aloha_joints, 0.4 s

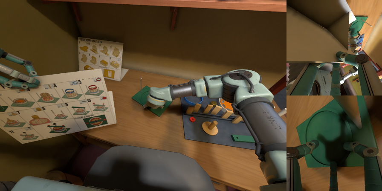R joints 89 11 -113 100 -154 79 76, 570 14 39, 53 7 -85, -84 -8 -53, 63, tips 0 -48 147, 30 15 145, -33 16 146. L joints 93 90 -55 107 -94 126 -9, 331 403 363, 15 -56 -81, 99 9 12, 0, tips 0 14 145, 2 -3 146, -7 2 145. Torso joints 370. Base. Head 8 46. Camera 117 17 585, 68 9 -73, 14 -99 0
[1.619, 1.575, -0.958, 1.866, -1.633, 2.208, -0.161, 0.00, 0.000, 0.014, 0.145, 0.002, -0.003, 0.146, -0.007, 0.002, 0.145, 1.551, 0.197, -1.977, 1.746, -2.682, 1.380, 1.332, 0.44, 0.000, -0.048, 0.147, 0.030, 0.015, 0.145, -0.033, 0.016, 0.146, 0.370, 0.000, 0.000, 0.000, 0.138, 0.803]

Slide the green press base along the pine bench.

[1.616, 1.562, -0.961, 1.851, -1.643, 2.211, -0.166, 0.08, 0.000, -0.001, 0.137, -0.020, 0.011, 0.127, 0.016, 0.009, 0.129, 1.537, 0.189, -1.967, 1.702, -2.684, 1.370, 1.315, 0.91, 0.000, -0.042, 0.147, 0.062, 0.063, 0.137, -0.060, 0.063, 0.137, 0.370, -0.001, 0.000, 0.000, 0.138, 0.802]
